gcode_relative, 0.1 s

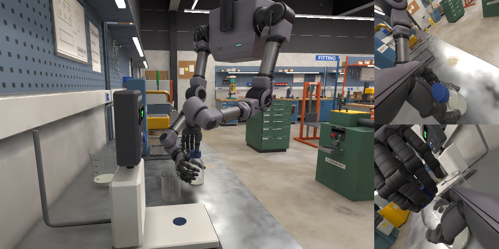R 352 78 66, -36 89 -28, 93 38 2, 48, tips 15 11 124, 23 73 125, 5 76 124, -14 81 121, -35 81 108. L 356 60 138, 0 0 -100, 57 82 0, 48, tips 15 -16 124, 23 -79 126, 5 -80 126, -13 -74 122, -34 -75 110. Base. Camera 961 739 414, -63 -76 -17, -77 64 0

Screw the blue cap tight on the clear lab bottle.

T1 G91 G1 X0.0 Y0.0 Z0.0 A0.0 B0.0 C0.0 S33.3
T2 G91 G1 X0.0 Y-0.4 Z-0.9 A0.0 B0.0 C11.6 S53.2
T2 M100 (middle) 0.0 1.0 -1.0
T2 M100 (little) 0.3 -1.2 0.1
